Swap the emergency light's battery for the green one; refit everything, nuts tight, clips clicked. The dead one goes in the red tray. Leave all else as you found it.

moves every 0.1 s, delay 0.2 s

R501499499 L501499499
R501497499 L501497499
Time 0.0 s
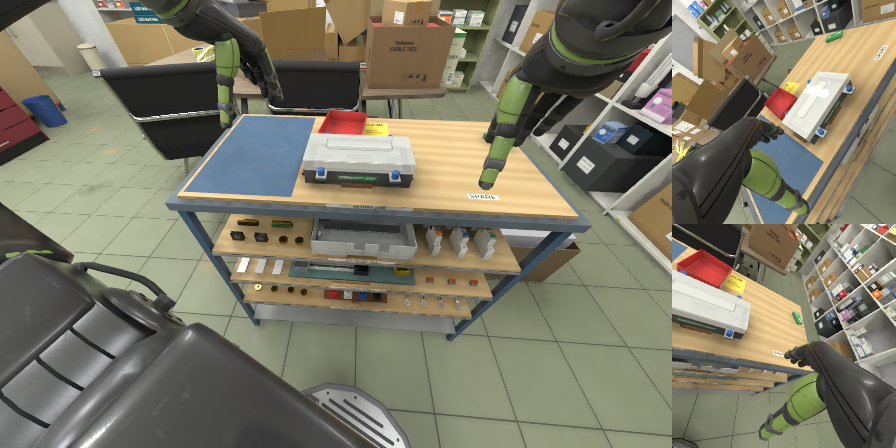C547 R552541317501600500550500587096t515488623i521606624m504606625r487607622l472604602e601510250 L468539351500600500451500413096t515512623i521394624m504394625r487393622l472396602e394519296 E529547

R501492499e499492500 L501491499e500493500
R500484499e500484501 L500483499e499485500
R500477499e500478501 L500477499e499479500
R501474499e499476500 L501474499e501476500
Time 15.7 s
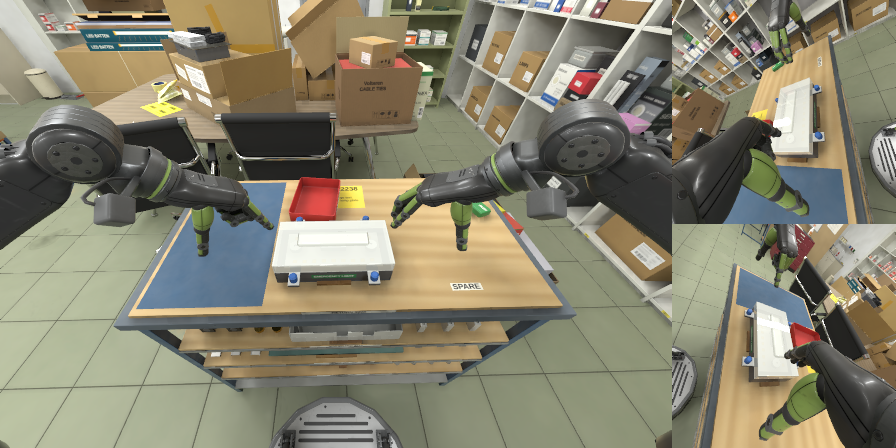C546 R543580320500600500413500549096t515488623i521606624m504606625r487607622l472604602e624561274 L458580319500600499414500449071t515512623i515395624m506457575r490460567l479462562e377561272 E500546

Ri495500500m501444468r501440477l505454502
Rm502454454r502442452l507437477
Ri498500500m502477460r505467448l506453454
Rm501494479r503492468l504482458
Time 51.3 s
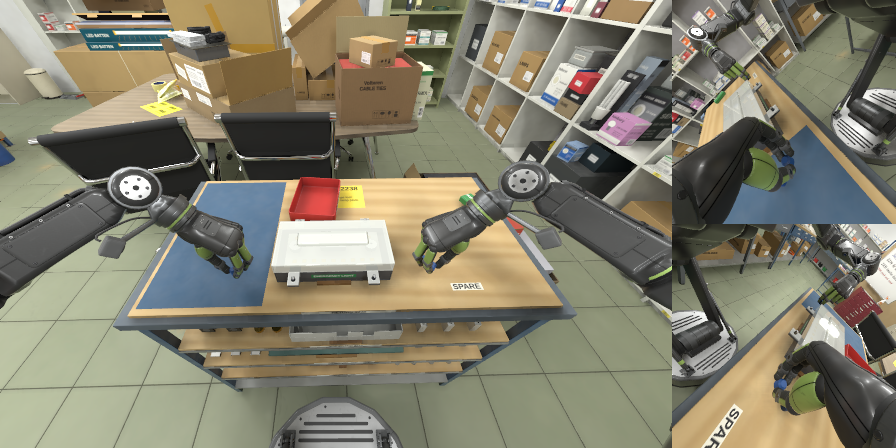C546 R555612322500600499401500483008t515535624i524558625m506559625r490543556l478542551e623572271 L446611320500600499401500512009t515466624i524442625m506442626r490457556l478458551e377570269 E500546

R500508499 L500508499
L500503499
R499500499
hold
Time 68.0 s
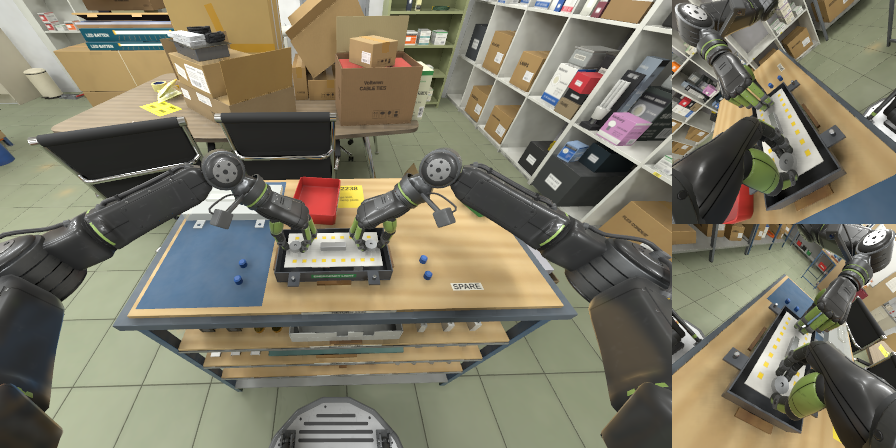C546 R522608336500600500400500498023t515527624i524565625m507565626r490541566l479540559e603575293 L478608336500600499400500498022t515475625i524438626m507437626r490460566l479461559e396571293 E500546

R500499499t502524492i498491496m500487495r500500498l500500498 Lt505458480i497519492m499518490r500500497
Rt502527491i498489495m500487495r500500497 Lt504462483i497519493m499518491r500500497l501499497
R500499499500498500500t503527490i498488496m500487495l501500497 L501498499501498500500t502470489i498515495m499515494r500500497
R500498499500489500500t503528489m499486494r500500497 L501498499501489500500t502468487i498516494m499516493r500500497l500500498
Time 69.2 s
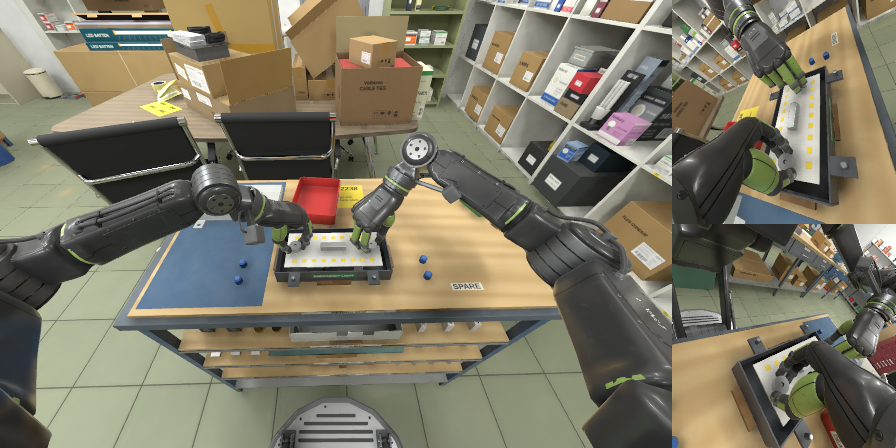C546 R523609336500600500419500441018t516529624i523563625m505562625r490541558l479540553e590574301 L478608336500600500419500441018t514471624i523439625m506437625r490459557l478459552e391570288 E500546

R499499498501469499500l500501499e478479512 L500499499500469501500t503471489i498513495m498515493r500499499
R499499498501471500500e480477511 L499499499499471501500r500498499
R500499498500476500500t502530488i498486495m500487494r500501500e483480508 L499499499500475500500t503478493i498509497m500512495r500499500
R501499498500486499500t501510497i500495498m500496498r501500500 L499499499500486500500t501492498i499503499m501504499r500501500
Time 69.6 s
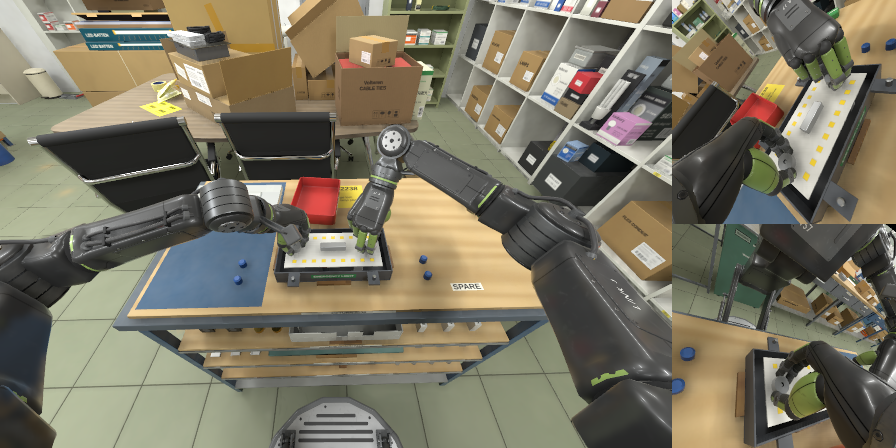C546 R522609336500600500454500411017t515530624i523563625m505561624r490542556l478542551e580568307 L478608336500600500454500411018t514471624i524439625m506437625r490458556l478458551e394571291 E500546

Rt501498500i500501500m500502500l500499500 L499499499500495500500t500501500i500499500m501499500
R500499498t501496500i500503500m500504500r500499500 Lt500503500i500497500m500497500
R501499498500500500500t501495500i500505500m500505500 Lt499504500i500496500m500495500
Rt501495500i500507500m501507500r499499502l500500503 Lt500506500i500493500m499493500r500501502l500502504
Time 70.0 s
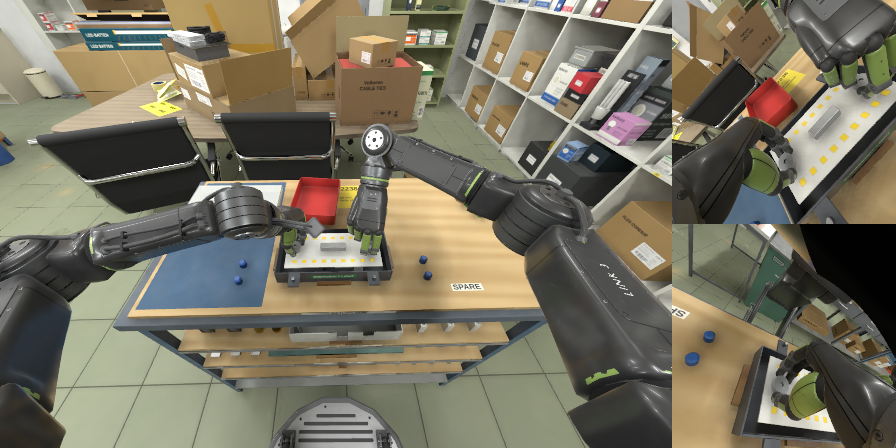C546 R522609336500600500476500403020t515528624i523564625m504562625r490542556l478542551e576563309 L478608336501600500476500403021t515472624i524438625m507436626r490458556l478458551e398572293 E500546

R500499499t500496500i500503500r500499506l501499503 Lt500504500i500493500m500495500r500501506l500501503
Rt500499501m501503501r500499505l501498506 Lt500501500i500496500m500498500r500501505l501502506
R502499498m501501501l500500503e502495500 L500499500t500499500
R509499490t499501500r500500502l500500503e514491497 L493499508r500499504l500500503
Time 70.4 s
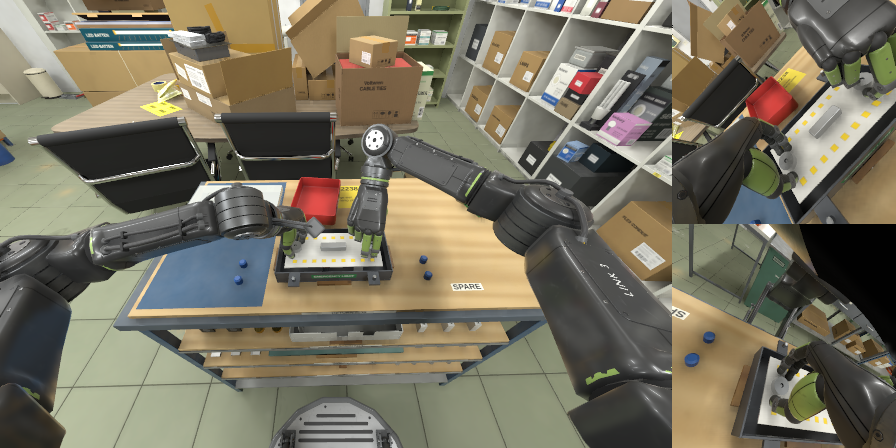C546 R522609336500600500476500403032t516522624i523571625m505569624r490541558l478541553e576563309 L478608336500600500476500403033t515478624i524431625m506429626r490460559l478460554e398572293 E500546

R512499483r500500502e520493495 L490499515l500500502
R492499490r500500502e500495500 L509499508l500500502
R471499504t500502500r500500502l501500502 L530499494r500500502
R475499517t497506500r500500502 L525498480500500500500t504494500
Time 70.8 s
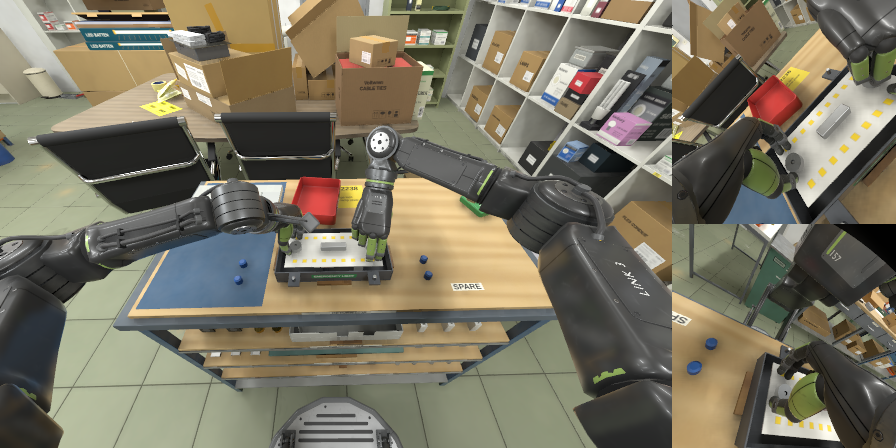C546 R525609332500600500476500403034t515521625i523570625m506570625r490540563l478540557e581560308 L476608339500600500476500403034t515478625i524429625m507429626r490459564l478460558e397572293 E500546

R494499523t494510499r500500502 L503498475t506492499i500501500m500502499e499498499
R521498512l500499501 L478499485t501498500m500500499
R535498494t499501500i501501501r500500501e532496492 L465499502
R528499481t501499500i501496500e536493490 L476500516m499505499
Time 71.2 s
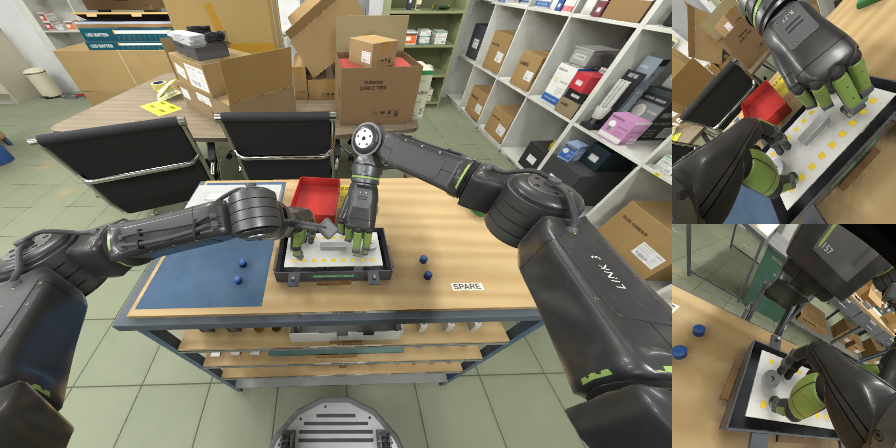C546 R518609338500600499476499403031t515523625i523570625m506570625r490540565l479540559e571559310 L482608333500600500476500403032t515477624i524430625m507430626r490459566l479461559e401572296 E500546

R506499475e520496494 L498500523m499503500
R479499486e492498502 L523498514
R465500503 L535500497
R473500517t495501500 L526499480t505497500
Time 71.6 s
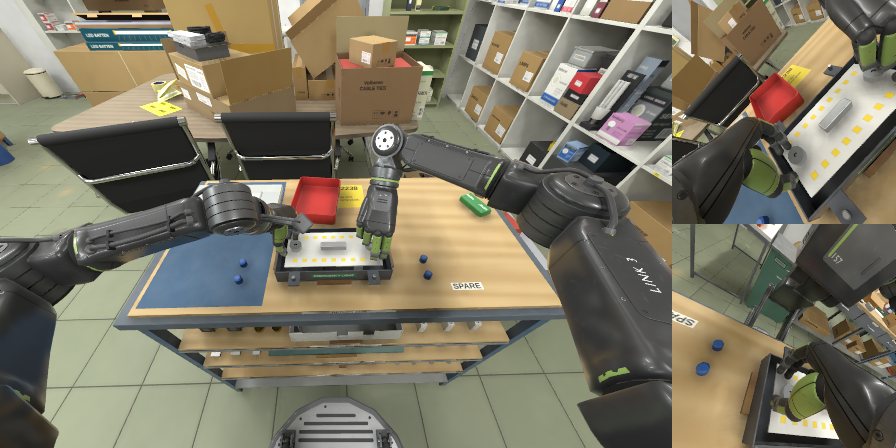C546 R526608333500600500476500403031t515524624i524570626m506570626r490540566l478539560e582557308 L474608339500600500476500403032t515477625i524430625m506429625r490459566l479461559e395571292 E500546

R494499522t491507499 L503498475t508491499
R522498511 L477499485t502497499
R536498494t500501500e531498493 L465498501t500499500i500499500
R527499481e534498491 L476500516e482493487
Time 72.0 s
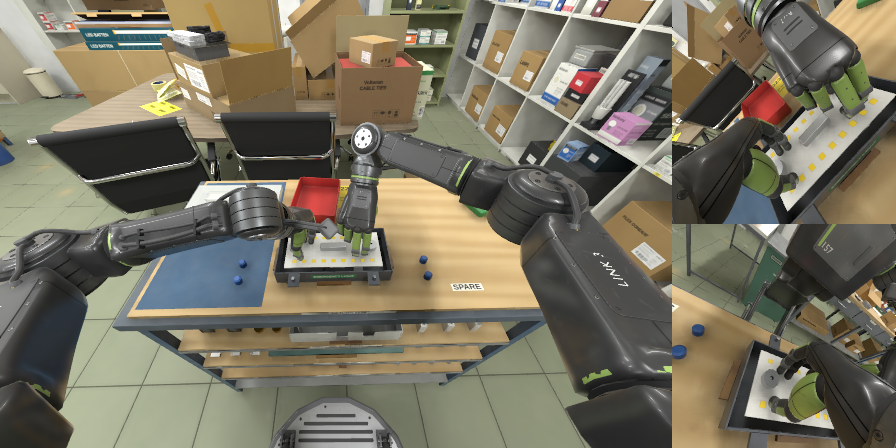C546 R518609338500600499476500403033t515522625i524570626m506570626r490540566l478539560e571557310 L482608333500600500476500403032t515477625i524430625m506430625r490459566l479461559e402573296 E500546

R506499476 L498500523i498506499
R479499486 L523498514
R465500503 L535500496i500501500
R473499517 L526499480
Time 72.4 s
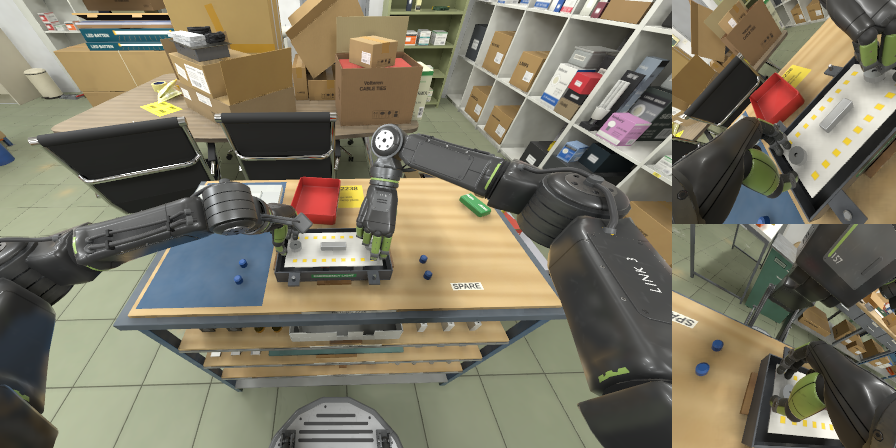C546 R526608333500600500476500403032t515523625i524570626m506570626r490540566l478539560e582557308 L474607339500600500476500403032t515477624i524429625m506430625r490459566l479461559e395571292 E500546

R494500522t491508499 L504499475t508491499
R522499512t498503499e507495498 L477499484t502497500
R536498494 L465498502
R528498481 L476499516t499501500e483493487
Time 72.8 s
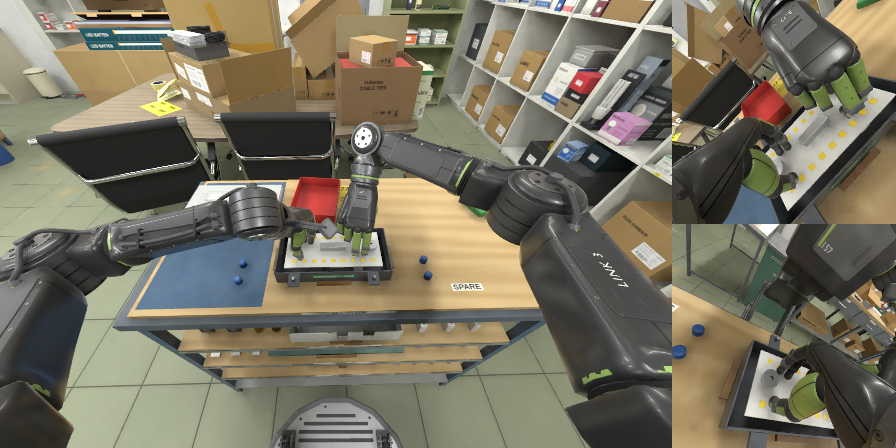C546 R518608338500600500476500403032t515523625i524570626m506570626r490540566l478539560e571557310 L482608333500600500476500403032t515477624i524430625m506430625r490459566l479461559e402572296 E500546

R505499475 L498499523m500503499
R479500486 L523499514
R465500503 L535500497m501500500
R473499517 L525499480t505497500m500499500
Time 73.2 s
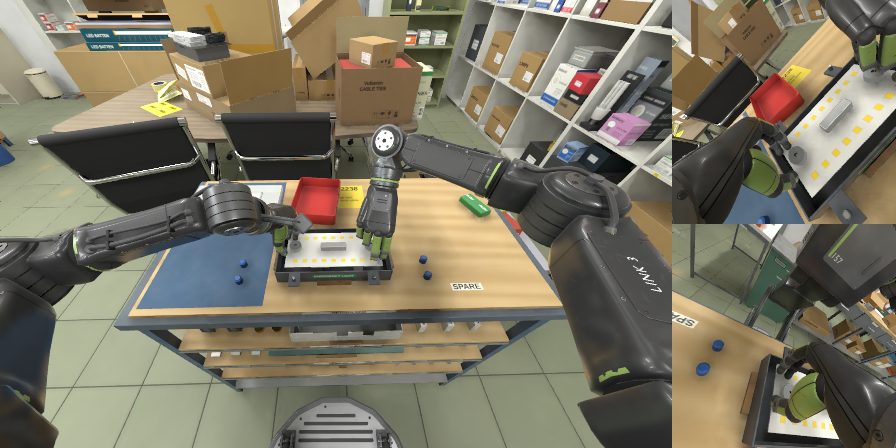C546 R526608333500600500476500403031t514524624i524570626m506570626r490540566l478539560e582556308 L474608339500600500476500403032t515477624i524429625m506430625r490459566l479461559e395571292 E500546

R494499521t492508500 L503498475t508491500
R522498512t498503500 L477499484t502497500
R535498496 L466498500
R521499491t501499500e522498494 L483499506m499506499
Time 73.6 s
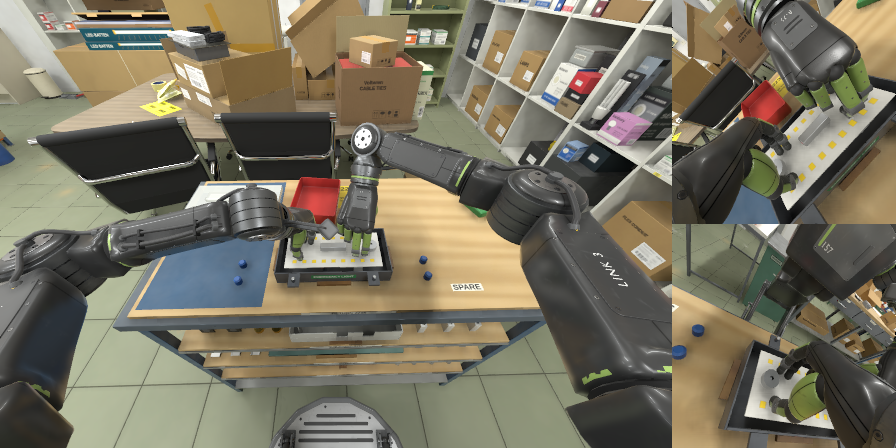C546 R518609338500600499476500403032t515523624i524570626m506570626r490540566l478539560e571557310 L482608333500600500476500403033t515477624i524430625m506429625r490459566l479461559e402573296 E500546

R497499492i500497499 L506500506e505497506
R487499495 L514500505i499507499m500501500
R493499497 L508499503i499505499
R498499498 Li500501500
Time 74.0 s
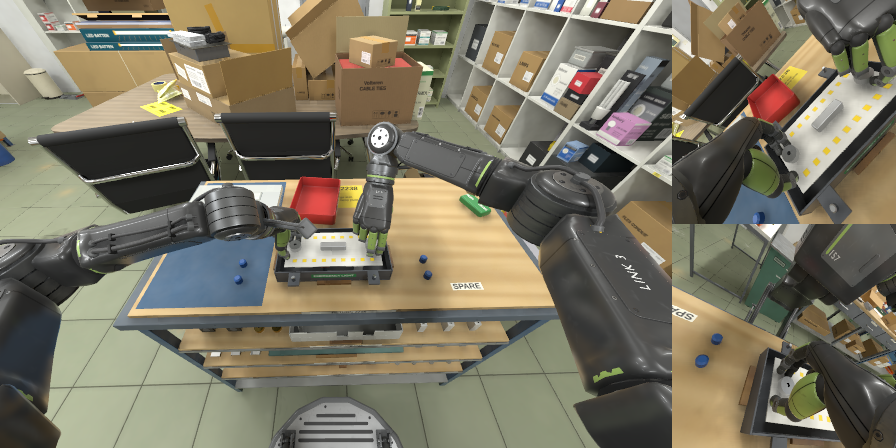C546 R524608337500600500476500403032t515523625i524570625m506571626r490540566l478539560e577556309 L476607335500600500476500403033t516476624i524427626m506430625r490459566l479461559e396571293 E500546

Li500499500
hold
Li500499500
R502500498 L499499501
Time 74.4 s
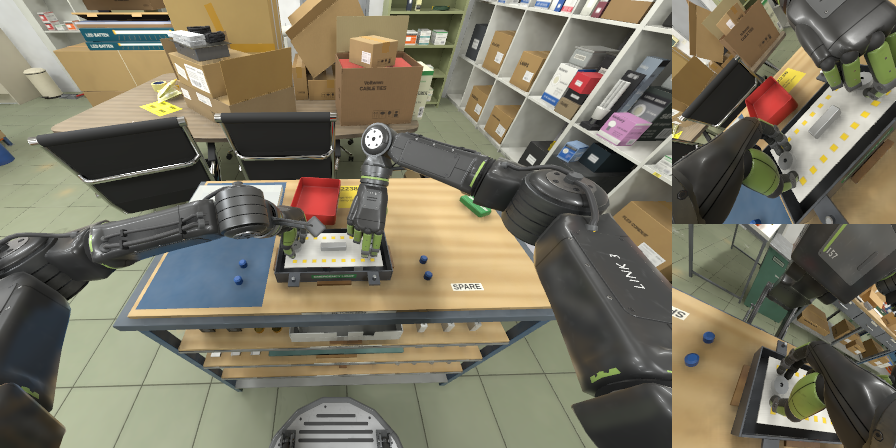C546 R522608336500600500476500403032t515523625i524570625m506570626r490540566l478539560e576556309 L478608336500600500476500403031t516476624i524431625m506430625r490459566l479461559e398571294 E500546

R509500489 L493498509
R513499482 L491498515
R493498490 L510498507
R471499504t500503500 L530498494501500500500
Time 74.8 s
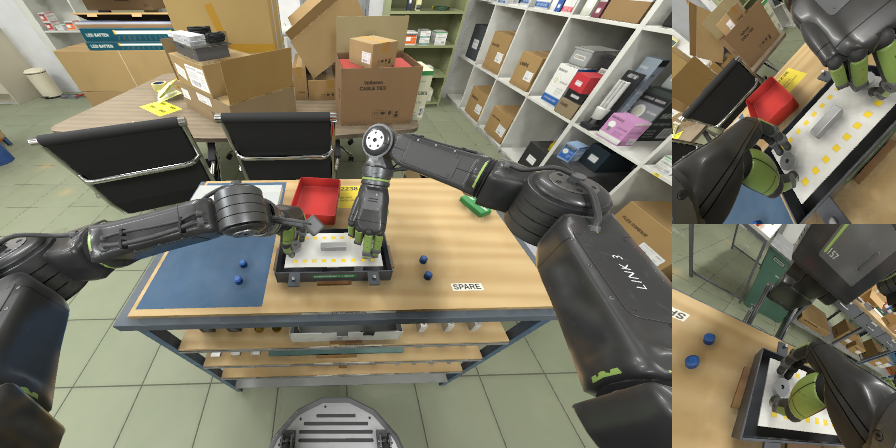C546 R524608334500600500476500403032t515522625i524570625m506570626r490540566l478539560e579557309 L477608338500600500476500403032t516477625i524430625m506430625r490459566l479461559e397571293 E500546

R475499518t496504499 L525498481
R494499523t491510499 L503499476t505491499
R521499512t497504499e505497499 L477500485t501497500
R535498494t500501500e530497493 L465498501t500499500
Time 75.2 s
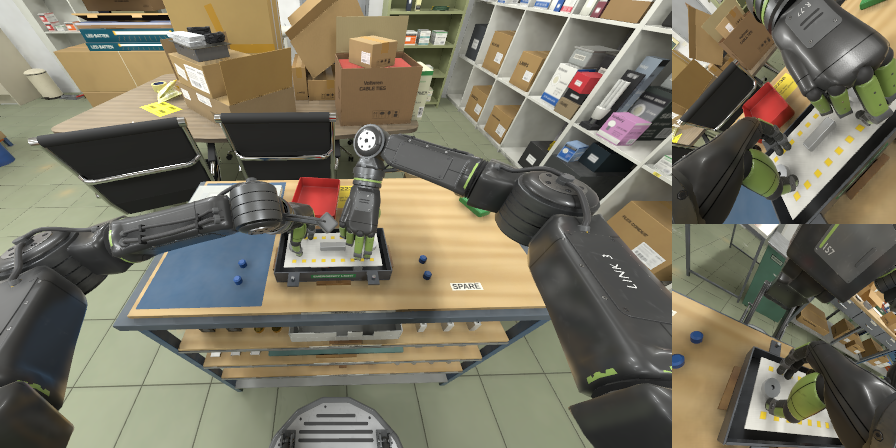C546 R518608336500600500476500403034t517520625i524570625m506570626r490540566l478539560e573557310 L483607336500600500476500403034t514479625i524430625m506430625r490459566l479461559e402572297 E500546

R528499481501500500500t501499500i500495500e534499491 L476499516t500501500
R505500475e521501493 L499500523m500503499
R479499486e491501503 L524499514m500501500
R465500503e468502509 L535499497
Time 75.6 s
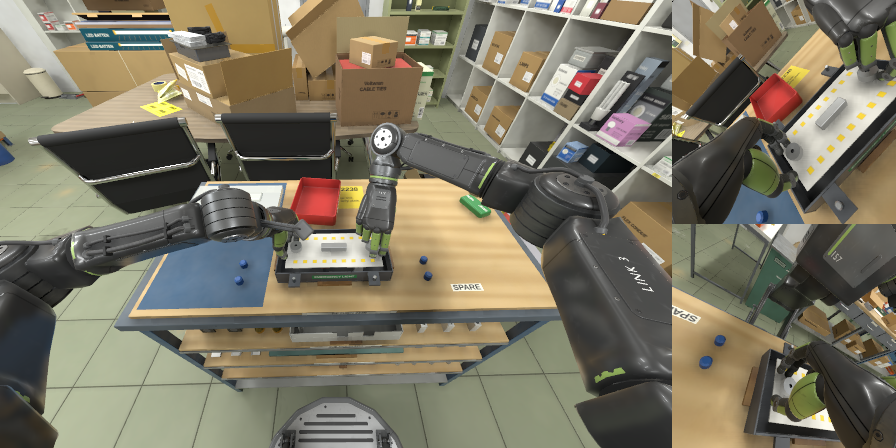C546 R528609336500600500476500403031t515524624i524570625m506572626r490540566l478539560e581557308 L473608336500600500476500403033t515476624i524428625m506429625r490459566l479461559e394571291 E500546

R473499518i500501500e466499508 L526498480
R494499522t491508499 L503499475t507490500e498501499
R522498511 L477499484t502497500
R536497495t500501500 L465497502t500499500
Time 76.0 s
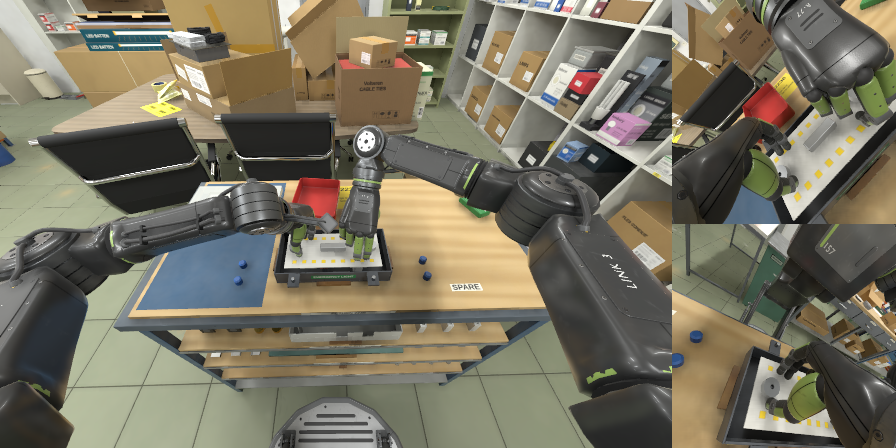C546 R518608336500600500476500403034t517521625i523570626m506570626r490540566l478539560e573557310 L483607336500600500476500403035t514479624i524430625m506430625r490459566l479461559e402572297 E500546

R528500481i501495499 L476500516t499501500
R506500475t501499500 L498500523
R479500486i500499500 L523499514
R465499504 L536499497
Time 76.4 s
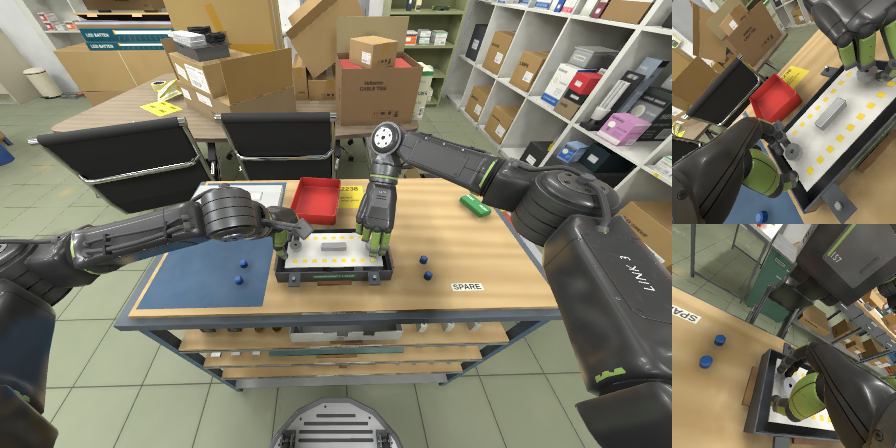C546 R528608336500600500476500403032t515524624i524571626m506572626r490540566l478539560e581557308 L474607336500600500476500403033t516476624i524428626m506429626r490459566l479461559e394571291 E500546

R473499517 L526499480
R495499521t492507499e476496506 L503499475t507490500
R522499511t498503500 L477499485t502497500e477496484
R536498495 L465498502e470491478
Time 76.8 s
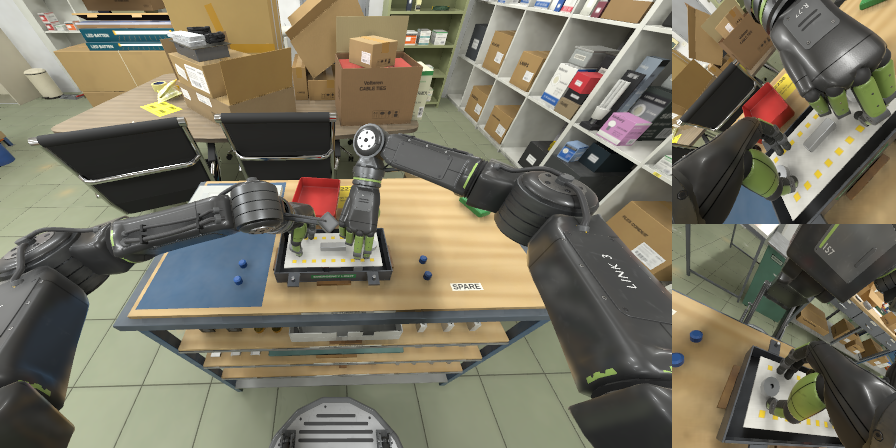C546 R518608336500600500476500403034t517521625i524570625m506570626r490540566l478539560e573557310 L483607336500600500476500403035t514479625i524430625m506430625r490459566l479461559e403572297 E500546

R528499481 L476499516
R506499475 L498500523
R479499486 L523499513
R465499504 L535499496
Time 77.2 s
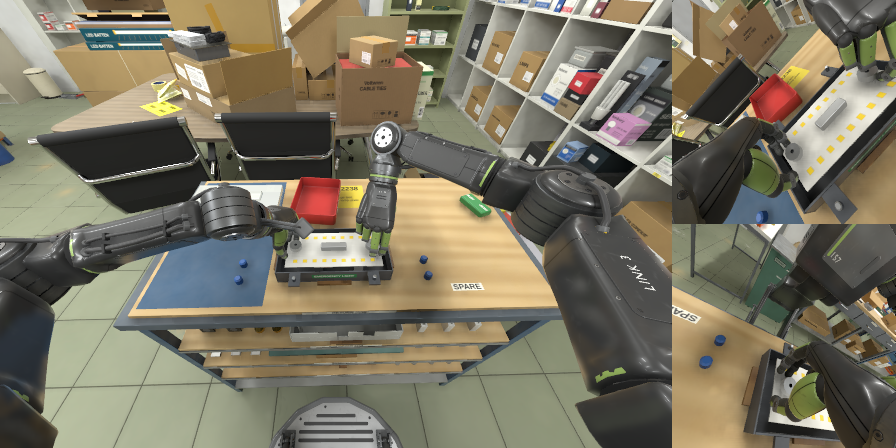C546 R528608336500600500476500403032t514523625i524571626m506572626r490540566l478539560e581556308 L474607336500600500476501403033t516476625i524428625m506430626r490459566l479461559e394570291 E500546

R473499518 L526499481
R494499521t492507499e477496505 L503498476t506491499
R522499511t498503499 L477499484t501497500
R536498494 L465498501t500499500e470493477
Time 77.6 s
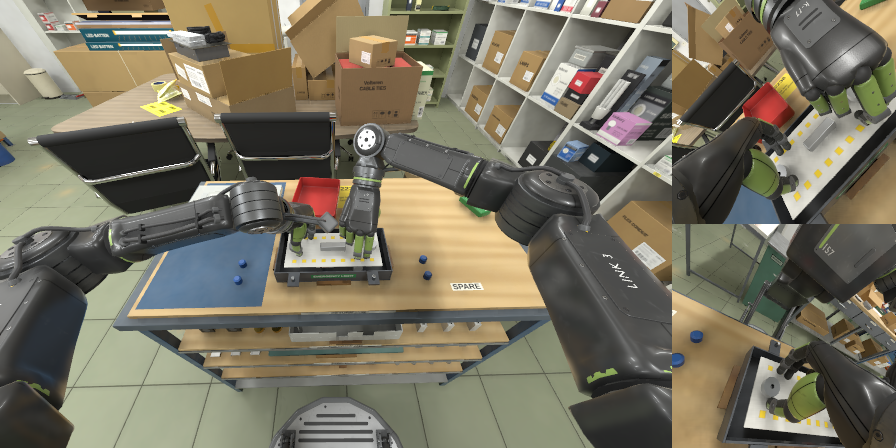C546 R518608336500600500476500403034t516521625i524570626m506570626r490540566l478539560e573557310 L483607336500600500476500403034t514479625i524430625m506430625r490459566l479461559e403572297 E500546

R528499481t501500500 L476499517t499501500
R506499476 L497500524m500503499
R479500486 L523500513
R465499503 L536499496
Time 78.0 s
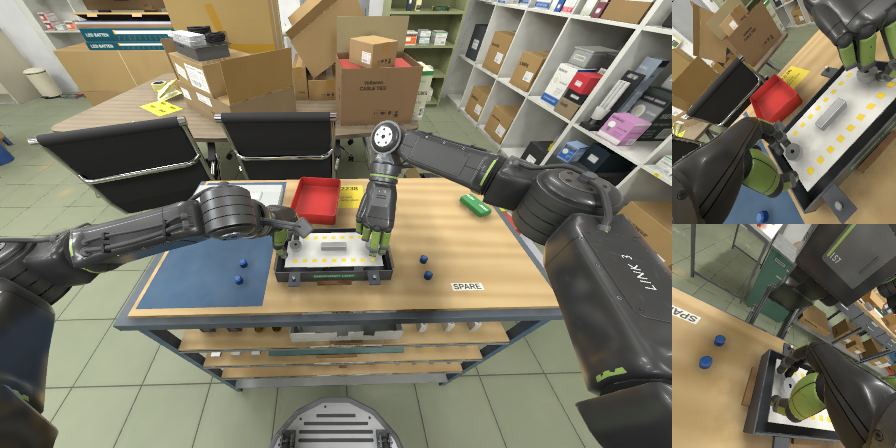C546 R528608336500600500476500403032t514524624i524571626m506572626r490540566l478539560e581556308 L474607337500600501476501403033t515476625i524428626m506429626r490459566l479461559e394570291 E500546

R474499517 L526498480t506496500
R495499521t491507499 L503498475t508491500
R522498511t497503499e506497499 L477499485t502497500
R536498495t500501500e530496493 L464499502
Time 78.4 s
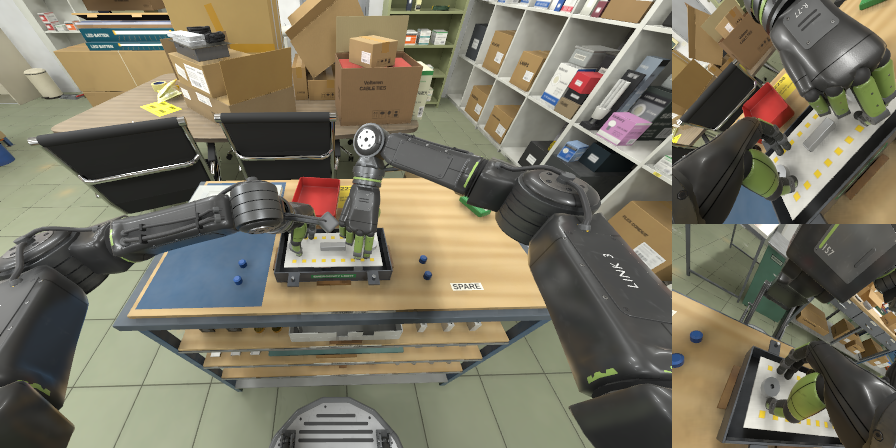C546 R518608336500600500476500403034t517521625i524570626m506570626r490540566l478539560e573557310 L483607336500600500476500403034t513479625i524430625m506430625r490459566l479461559e403572297 E500546

R527499481t501500500 L475499517
R505500475 L498500523t499501500
R479499486 L523498514e523499519
R466499504 L535499496e528500522
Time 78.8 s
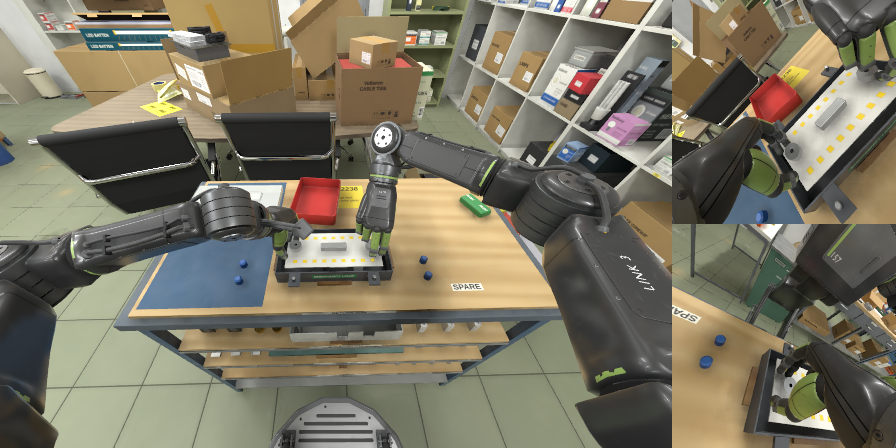C546 R528608336500600500476500403032t515523624i524571626m506572626r490540566l478539560e581556308 L474607336500600500476500403033t516476624i524428626m507429625r490459566l479461559e394571291 E500546

R474498517 L526499481
R494498522t491507499 L503498475t507491499
R522499511t497503500 L477498485t502497500
R536499494t500501500e530498493 L465498502
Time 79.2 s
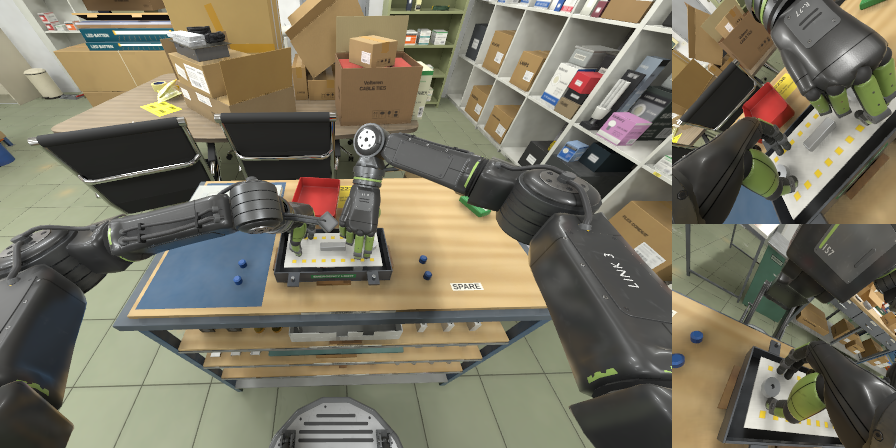C546 R518608336500600500476500403034t517521625i524570626m506570626r490540566l478539560e573557310 L483607336500600500476500403035t513480625i524430625m506430625r490459566l479461559e402571297 E500546

R528499481e535497490 L476500517
R505499476 L498500523
R479500486 L523500513
R465498503 L535498497
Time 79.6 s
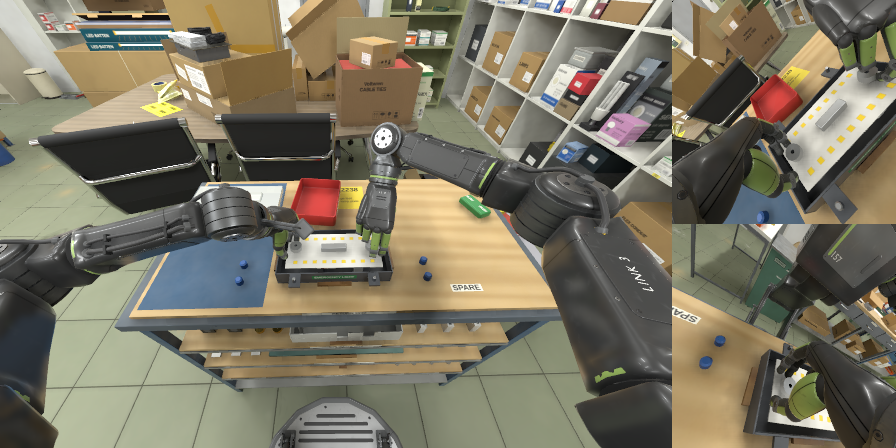C546 R527608336500600500476500403032t515524625i524571626m506572626r490540566l478539560e581556308 L474607337500600501476501403033t515477625i524428625m507429625r490459566l479461559e394571291 E500546

R474499517 L525499480
R494499522t491507499 L503498475t506491499e499499499
R522499511t498503500 L477499485t501497499e478495484
R535499496t500501500 L466498500t500499500
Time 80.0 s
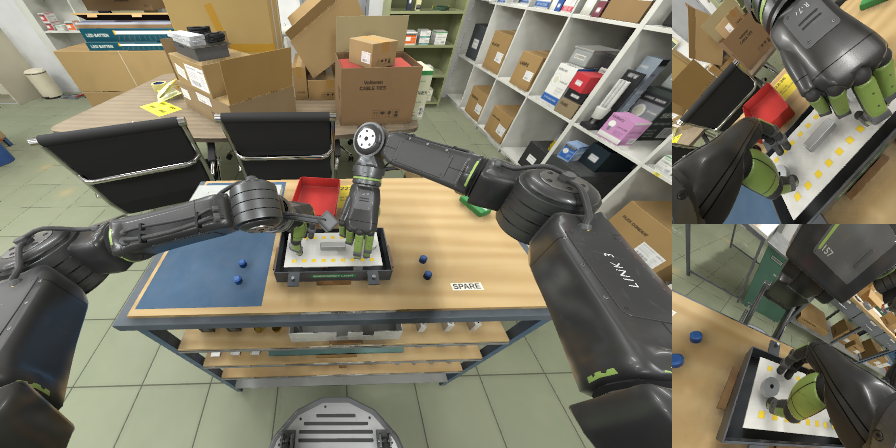C546 R518607336500600500476500403034t517521625i524570626m506570626r490540566l478539560e573557310 L483606336500600500476500403034t514479625i524430625m506430625r490459566l479461559e403572297 E500546

R519499490t501500500 L485500506t499501500
R494499491e500498500 L510500506
R486500495m500497499 L515500504i499505499
hold
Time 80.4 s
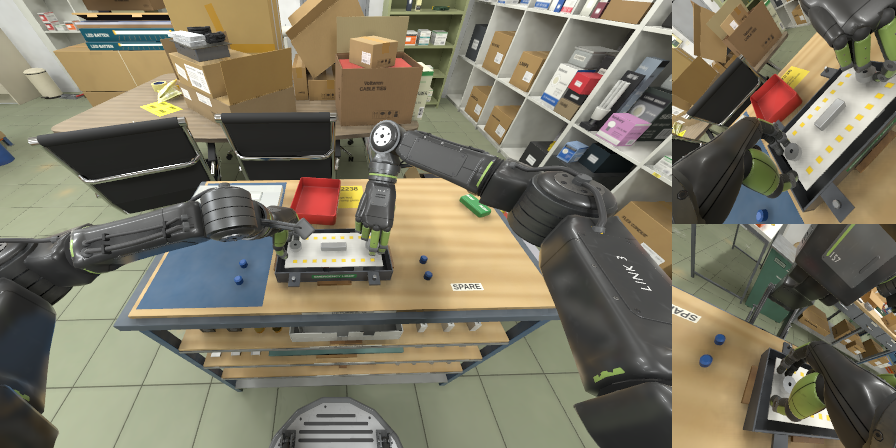C546 R526607337500600500476500403033t515524625i524571626m506573626r490540566l478539560e579557309 L475606335500600501476501403033t515476624i524426626m506430625r490459566l479461559e395571292 E500546

Rm500500499 Li500501500
Rt500505500i500494500m500495500 Lt500496500i500503500m500505500
Rm500496500 L501499499
Rt500505500i500494500m500496501 Lt500496500i500504500m500505500
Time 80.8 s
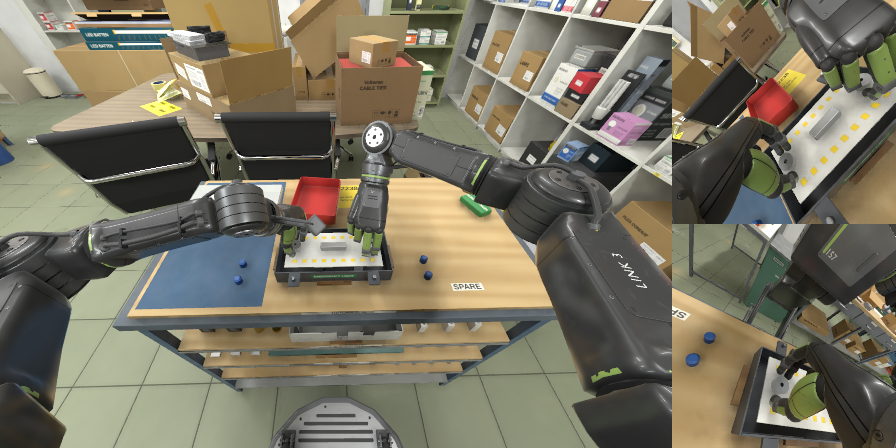C546 R523607336500600500476500403031t515523624i524570626m506570625r490540566l478539560e577556309 L478606336500600500476500403031t515477624i523431625m506430625r490459566l479461559e398571294 E500546

Rt500500499i500494500m500495500 Lt500496500i500503500m500505500
Rt500499500i500499500m500495500 Lt500501500i500503500m500501500
Rm500494500 Li500504501m500499500
Rt501505499i499496499m500499499
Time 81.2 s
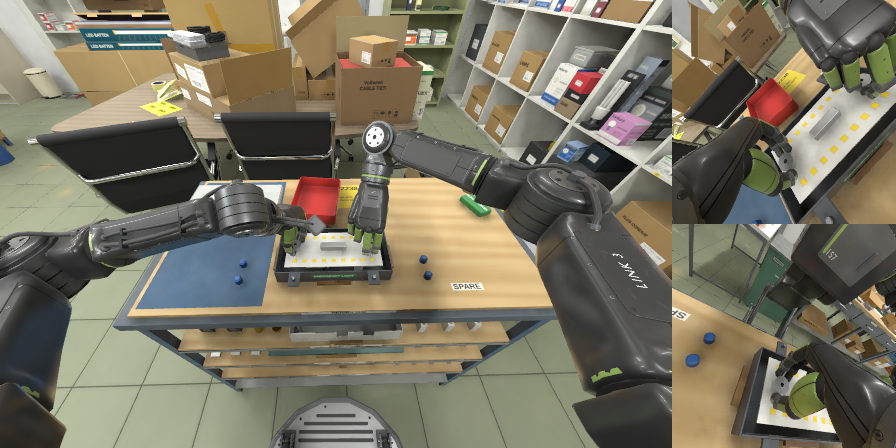C546 R523607336500600500476500403022t515527625i524564626m506565626r490540566l478539560e577556309 L478606336500600500476500403023t515473624i523435625m506435626r490459566l479461559e398571294 E500546

Rt501512497i499493498m500497498r500500498l500500498 Lt500496499i500500499m500503499
Rr500500497l501500497 Lt501490498i500502498m500506498r500500498l500500499
Rt501512497i499493498m500495498 Lt501489498i500503498r500500497l501500497
Ri499492498r500500497l501501497 L500498499t501489498i499504499m499506498
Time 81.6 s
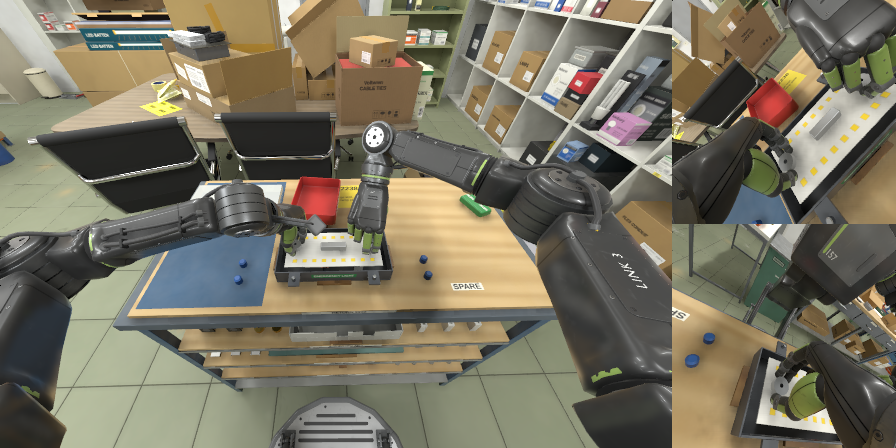C546 R523607336500600500476500403021t515527624i524563626m506563625r490540566l478539559e577556309 L478606336500600500476500403024t515474624i524437626m506434625r490459566l479461559e398571294 E500546

R501496499t501512497r500500497 L500495499t501489497i499505499r500500497l501499497
R501493499l501500498 L500493499t501488497m500507498r500500497l501500498
Rt502513497m500495498r500500497l500500498 L500493500i499507498m500508497l500500498
R500496498m500494498l500500498 Lt500486496m500509497r500500497l500500498
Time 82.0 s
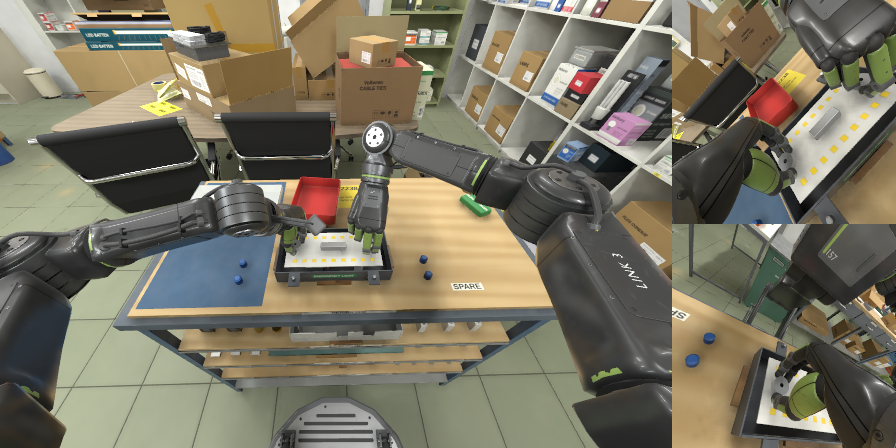C546 R523607336500600500476500403020t514528624i524563626m506563625r490540562l479540556e577556309 L478606336500600500476500403021t515472624i523436625m506435625r490459563l479460556e398571294 E500546

Rr500501497l500500498 Lt499484495i499508497m500509496l500500498
Rt502514496i498491497l500501498 Lt499486496i499505499m500508497r500499497l500499498
L501499499t499489497i500504499m500507497l500499498
Rr499501499 Lt500489497r499499498
